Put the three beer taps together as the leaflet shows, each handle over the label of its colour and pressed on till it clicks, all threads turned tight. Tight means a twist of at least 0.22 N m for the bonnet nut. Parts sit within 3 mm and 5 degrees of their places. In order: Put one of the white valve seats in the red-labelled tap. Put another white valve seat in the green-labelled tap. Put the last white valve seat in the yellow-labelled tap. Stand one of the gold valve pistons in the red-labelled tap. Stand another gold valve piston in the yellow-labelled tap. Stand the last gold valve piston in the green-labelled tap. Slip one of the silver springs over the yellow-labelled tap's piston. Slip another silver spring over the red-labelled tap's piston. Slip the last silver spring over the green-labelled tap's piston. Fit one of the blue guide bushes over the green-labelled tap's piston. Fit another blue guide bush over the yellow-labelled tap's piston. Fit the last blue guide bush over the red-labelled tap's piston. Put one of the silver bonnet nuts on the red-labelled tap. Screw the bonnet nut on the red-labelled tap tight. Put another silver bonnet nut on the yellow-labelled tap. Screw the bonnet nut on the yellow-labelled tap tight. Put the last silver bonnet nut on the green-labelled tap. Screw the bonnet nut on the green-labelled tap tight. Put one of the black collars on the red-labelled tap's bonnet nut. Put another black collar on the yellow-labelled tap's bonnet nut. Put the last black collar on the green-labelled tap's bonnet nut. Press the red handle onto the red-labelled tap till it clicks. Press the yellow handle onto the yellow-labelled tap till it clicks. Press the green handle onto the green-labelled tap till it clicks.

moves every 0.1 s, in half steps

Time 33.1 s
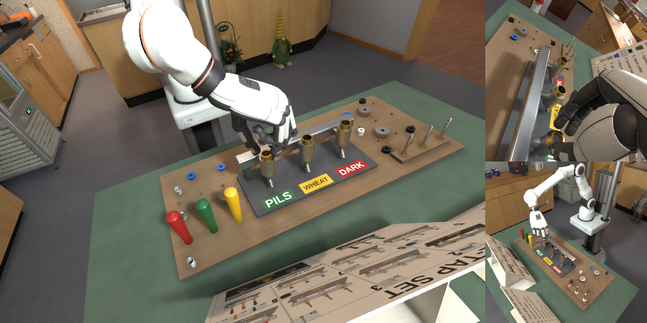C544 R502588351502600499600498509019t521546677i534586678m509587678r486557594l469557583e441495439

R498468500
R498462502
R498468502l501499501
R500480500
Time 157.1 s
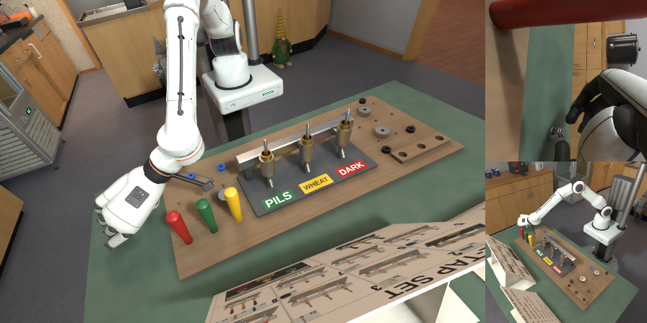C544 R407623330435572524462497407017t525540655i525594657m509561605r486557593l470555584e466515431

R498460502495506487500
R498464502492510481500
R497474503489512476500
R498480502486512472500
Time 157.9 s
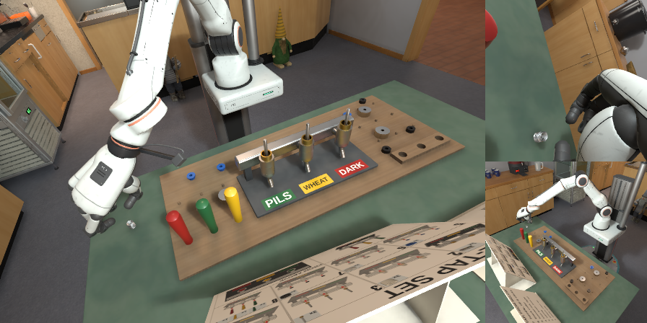C544 R408614330466592518448497415017t525540655i525594657m509562606r486557593l470555584e461507440

R497488505480516472500
R497490505482514473500
R499492504482512475500
R499494504483512477500
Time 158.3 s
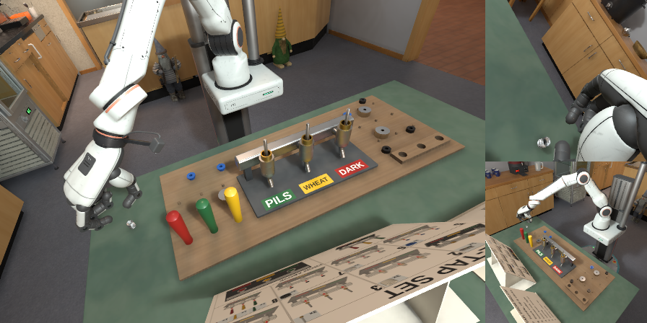C544 R408613330489599505437497422017t525540655i525594657m509562606r486557593l470555584e458504445

R499496504487510478500
R497496503493506485500
hold
R502498502500502498500
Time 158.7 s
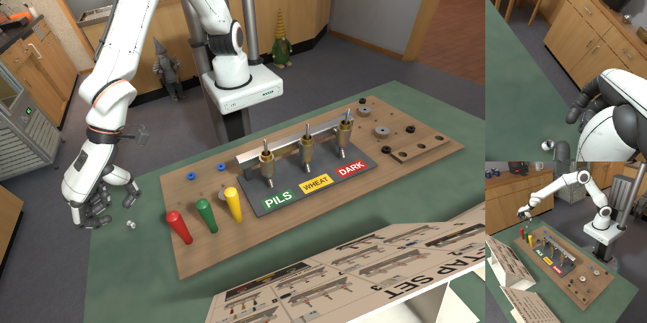C544 R408612329500600499433499426017t525540655i525594657m509562606r486557593l470555584e456503446

hold
hold
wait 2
Rt500496505i499504506m499500505
Rt500482517i499522518m498506531
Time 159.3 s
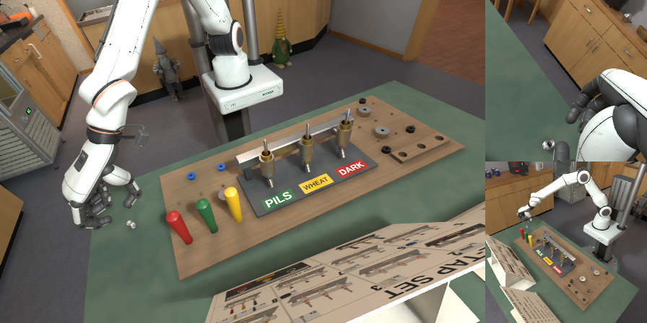C544 R409612329501600499432500426021t525537658i524597661m508562609r486557593l470555584e456503446

Rt499462522i502540521m497539562
Rt500453514i505544512m498572562
Rt499465504i507526503m502571538
Rt498483499i508513499m503550511
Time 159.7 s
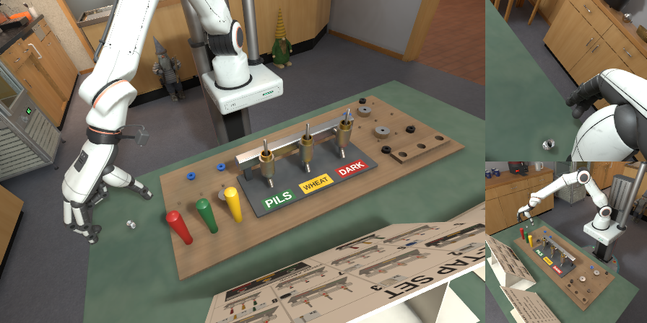C544 R409612329501600499432500426130t524488676i529645678m508634678r486557593l470555584e456503446

Rt497493499i505505499m502523501
Ri503503499
hold
hold
hold
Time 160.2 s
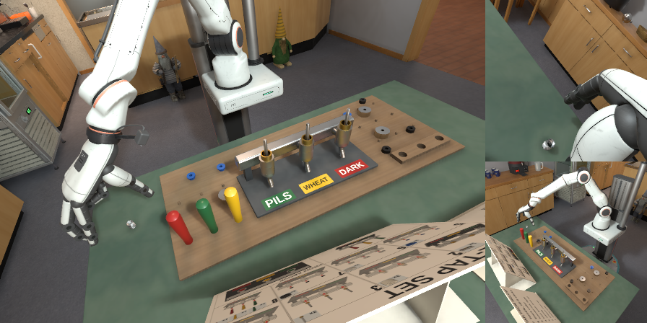C544 R409612329501600499432500426137t521484675i533645678m509649678r486557593l470555584e456503446

hold
Rt500503501i500501500
Rt500511502i500496500m500494500
Rt500517502i500490500m500489500
Ri500489500m500489500
Rt500509500i500490500m500489500
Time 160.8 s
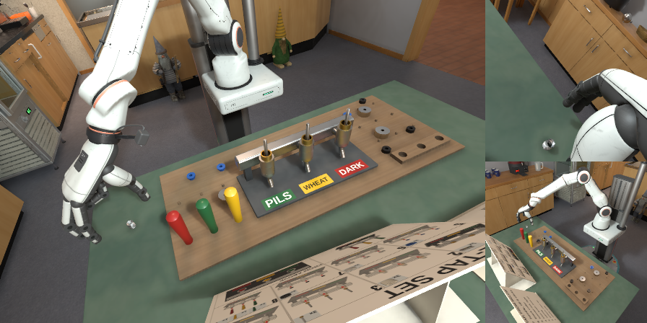C544 R409612329501600499432500426116t522500677i533636678m508639678r486557593l470555584e456503446

Rt500508499i500489500m500489500
Rt500509500i500489500m500488500
Rt500510500i500490500m500488500
Rt500510500i500489500m501488500
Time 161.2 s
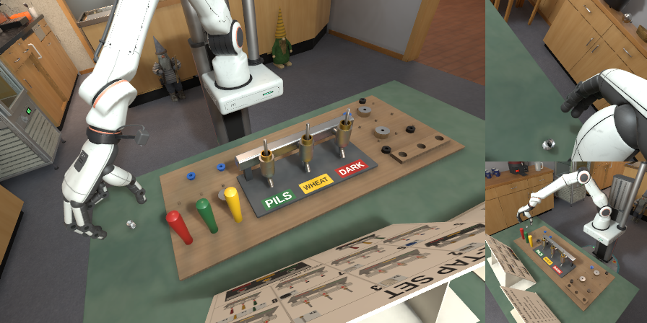C544 R409612329501600499432500426092t521510677i533623678m508625678r486557593l470555584e456503446

Rt500509500i500489500m501488500
Rt500508500i500489500m500488500
Rt500509500i500488500m500488500
Rt500509500i500488500m500487500
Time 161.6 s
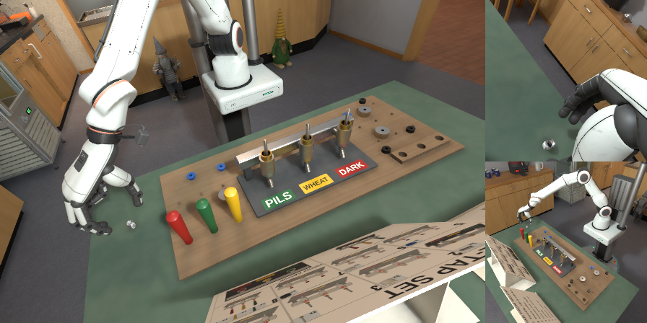C544 R409612329501600499432500426070t521520677i533610678m509611678r486557593l470555584e456503446

Rt500509500i500487500m500487500
Rt500510500i500487500m500487500
Rt500511500i500493500m500489500
Rt500511500i500494500m500494500
